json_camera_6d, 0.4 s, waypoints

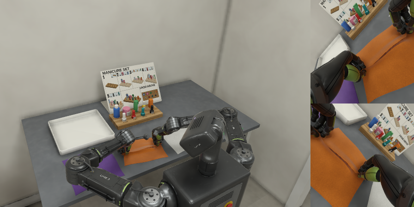R 11 235 1456, -5 85 52, -60 -44 67, 0, tips 15 43 126, 21 56 126, 4 56 126, -13 48 122, -28 50 109. L -160 273 1380, -6 84 53, 28 53 -80, 2, tips 16 -42 122, 21 -58 125, 4 -60 125, -12 -56 122, -28 -58 109. Base. Camera 967, 5 -86 -51
{"right": {"position": [0.011, 0.235, 1.456], "rotation": [-0.795, 0.281, -0.537, -0.604, -0.436, 0.667], "gripper": 0.000, "thumb": [0.015, 0.043, 0.126], "index": [0.021, 0.056, 0.126], "middle": [0.004, 0.056, 0.126], "ring": [-0.013, 0.048, 0.122], "little": [-0.028, 0.050, 0.109]}, "left": {"position": [-0.160, 0.273, 1.380], "rotation": [0.958, -0.102, 0.268, 0.281, 0.525, -0.803], "gripper": 0.002, "thumb": [0.016, -0.042, 0.122], "index": [0.021, -0.058, 0.125], "middle": [0.004, -0.060, 0.125], "ring": [-0.012, -0.056, 0.122], "little": [-0.028, -0.058, 0.109]}, "base": [0.000, 0.000, 0.000]}

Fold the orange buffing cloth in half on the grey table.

{"right": {"position": [0.011, 0.229, 1.453], "rotation": [-0.796, 0.281, -0.537, -0.604, -0.433, 0.669], "gripper": 0.000, "thumb": [0.017, 0.067, 0.116], "index": [0.020, 0.041, 0.120], "middle": [0.004, 0.048, 0.123], "ring": [-0.013, 0.048, 0.122], "little": [-0.028, 0.049, 0.109]}, "left": {"position": [-0.160, 0.265, 1.375], "rotation": [0.958, -0.102, 0.269, 0.281, 0.524, -0.804], "gripper": 0.000, "thumb": [0.017, -0.054, 0.117], "index": [0.021, -0.049, 0.122], "middle": [0.005, -0.055, 0.123], "ring": [-0.012, -0.054, 0.122], "little": [-0.028, -0.056, 0.109]}, "base": [0.000, 0.000, 0.000]}
